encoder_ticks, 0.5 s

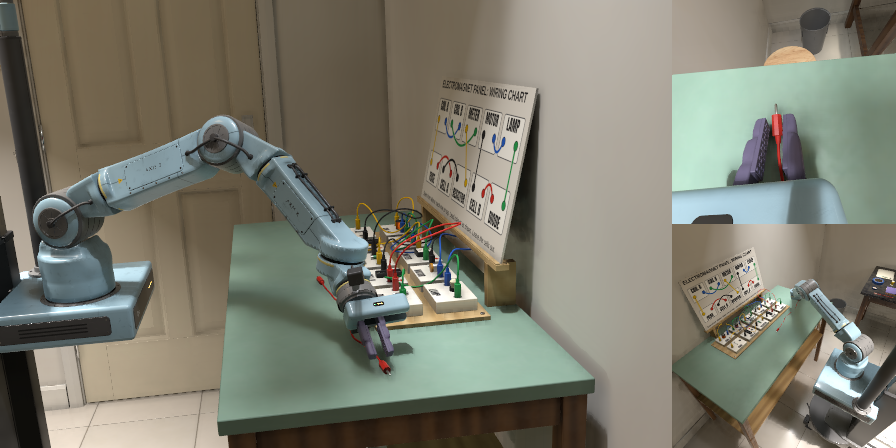R joints 18 64 -25 73 -68 28 -77, 626 -486 834, 13 -80 -58, -99 -16 0, 17. Torso joints 473. Base. Camera 468 -1476 1304, 11 96 -25, 99 -12 -6
2258,2779,1761,2873,1270,2364,1175,17,473,0,0,2048

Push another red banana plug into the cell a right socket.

2262,2812,1774,2831,1289,2412,1155,17,473,0,0,2048
